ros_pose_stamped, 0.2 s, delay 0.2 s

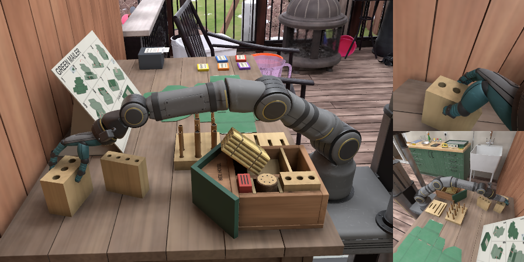R 739 150 926, 37 41 -84, 91 -36 22, 54, tips 13 6 105, 18 73 105, 3 73 105. Base. Camera 429 824 1400, 1 -87 -49, -100 1 -3
pose: {position: {x: 0.7387, y: 0.1500, z: 0.9259}, orientation: {x: -0.775, y: -0.564, z: -0.281, w: 0.060}}
gripper: {position: 0.0540}
thumb: {thumb_x: 0.0131, thumb_y: 0.0063, thumb_z: 0.1047}
index: {index_x: 0.0176, index_y: 0.0726, index_z: 0.1054}
middle: {middle_x: 0.0032, middle_y: 0.0732, middle_z: 0.1053}
base: {forward: 0.0000, left: 0.0000, turn_left: 0.000}

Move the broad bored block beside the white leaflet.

pose: {position: {x: 0.7346, y: 0.1494, z: 0.9408}, orientation: {x: -0.776, y: -0.561, z: -0.283, w: 0.056}}
gripper: {position: 0.0393}
thumb: {thumb_x: 0.0149, thumb_y: 0.0362, thumb_z: 0.0994}
index: {index_x: 0.0173, index_y: 0.0541, index_z: 0.1034}
middle: {middle_x: 0.0033, middle_y: 0.0630, middle_z: 0.1041}
